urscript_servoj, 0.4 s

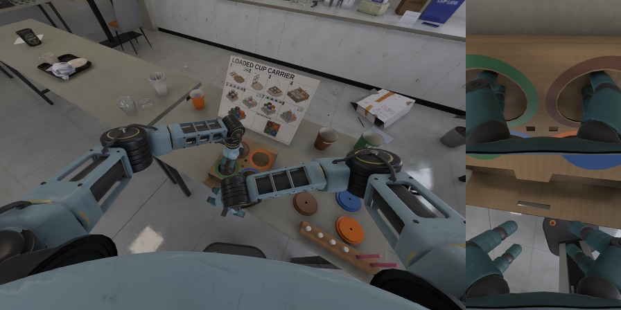R joints 66 15 -104 115 -131 77 33, 294 48 42, 16 14 -98, -26 -95 -18, 63, tips 19 -40 124, 19 39 122, -19 40 124, -19 -40 123. L joints 66 14 -92 69 -109 75 35, 495 45 13, 0 0 -100, 92 -38 0, 112, tips 19 67 131, 19 -66 131, -19 -66 131, -19 67 131. Torso joints 736. Base. Head 6 56. Camera 118 8 630, 56 5 -83, 10 -100 0
servoj([1.1466, 0.2569, -1.8228, 1.9992, -2.2897, 1.3448, 0.5752]) # right
rq_move(111) # right
set_thumb([0.019, -0.040, 0.124]) # right
set_index([0.019, 0.039, 0.122]) # right
set_middle([-0.019, 0.040, 0.124]) # right
set_ring([-0.019, -0.040, 0.123]) # right
servoj([1.1576, 0.2526, -1.6022, 1.2086, -1.8996, 1.3101, 0.6124]) # left
rq_move(0) # left
set_thumb([0.019, 0.067, 0.131]) # left
set_index([0.019, -0.066, 0.131]) # left
set_middle([-0.019, -0.066, 0.131]) # left
set_ring([-0.019, 0.067, 0.131]) # left
set_torso([0.736])
set_base([0.000, 0.000, 0.0000])
set_head([0.0998, 0.9801])

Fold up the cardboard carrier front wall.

servoj([1.1974, 0.3112, -1.7981, 1.9909, -2.2530, 1.3247, 0.4841]) # right
rq_move(109) # right
set_index([0.019, 0.040, 0.124]) # right
servoj([1.1419, 0.2506, -1.6124, 1.1996, -1.9103, 1.2891, 0.6077]) # left
rq_move(24) # left
set_thumb([0.018, 0.061, 0.133]) # left
set_index([0.019, -0.063, 0.132]) # left
set_middle([-0.019, -0.062, 0.132]) # left
set_ring([-0.019, 0.061, 0.133]) # left
set_torso([0.735])
